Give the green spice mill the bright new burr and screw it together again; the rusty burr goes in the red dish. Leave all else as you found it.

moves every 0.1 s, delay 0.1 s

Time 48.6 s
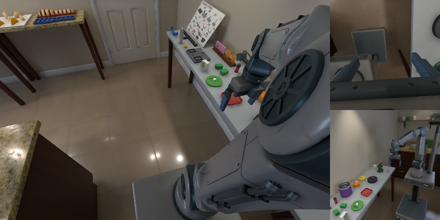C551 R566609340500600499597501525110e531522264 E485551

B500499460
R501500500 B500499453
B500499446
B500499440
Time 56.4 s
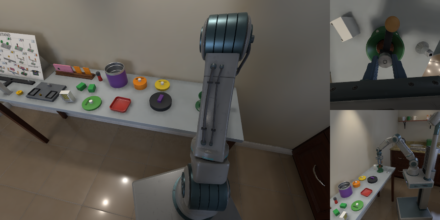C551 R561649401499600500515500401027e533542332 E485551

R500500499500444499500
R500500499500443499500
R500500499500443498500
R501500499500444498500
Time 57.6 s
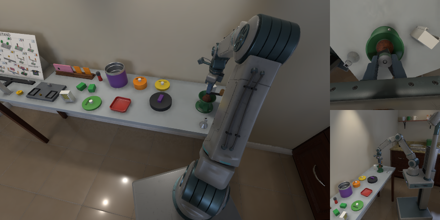C551 R561648401499600500545501589027e552542327 E485551

R502500499500453498500
R502500499500462498510
R502500499500478499500
R501500500500493499500
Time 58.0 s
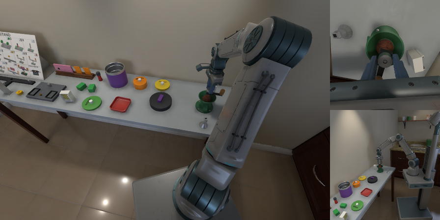C551 R561648401499600500483500599037e557543326 E485551

hold
R500500500500503499500
R501500499500515500500
R500500500500529500500
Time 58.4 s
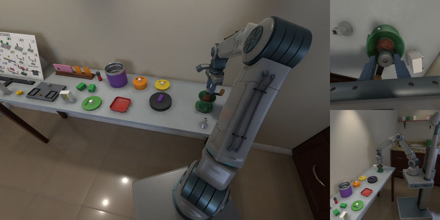C551 R562648401500600500485500599037e557543326 E485551

R499500501501542500500
R499500500501552500500
R500500499501556501500
R500500500501556501500
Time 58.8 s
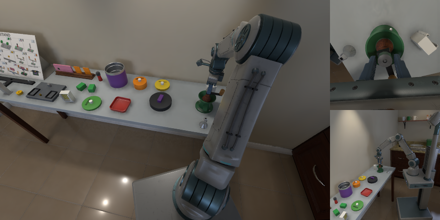C551 R561649401500600500549500587037e553542327 E485551

R500499500500556501500
R499499500500556500500
R499500500501556500500
R499500500501556501500
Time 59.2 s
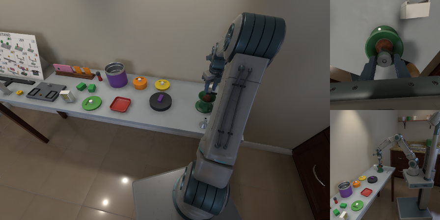C551 R561648401500600500597500523037e546541329 E485551

R500500500501557501500
R500500500500557501500
R500500500500556501500
R500500500500556500500
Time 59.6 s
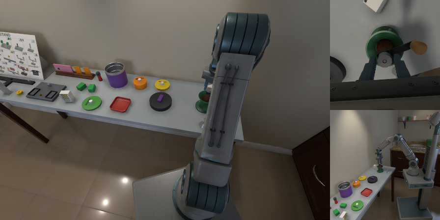C551 R561648401499600500582500442037e540541330 E485551

R500500500500556500500
R499500500501556500500
R500500500501556501500
R500500500500556501500
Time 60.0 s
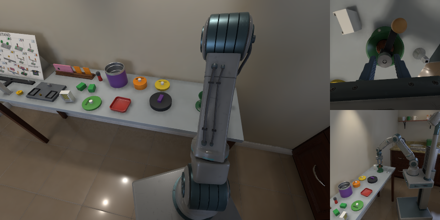C551 R561649401500600500512500401037e533542332 E485551

R500500500500556501500e488503504
R499500500500556500500
R500500500500556500500
R500500500500555500500
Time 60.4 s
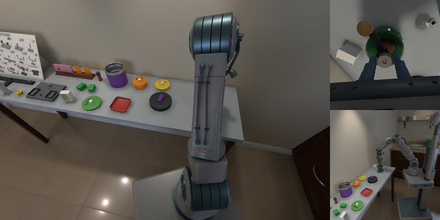C551 R561648401500600500434500424037e527543334 E485551

R500500500500548500500
R500500499501537500500
R500500500501521500500
hold
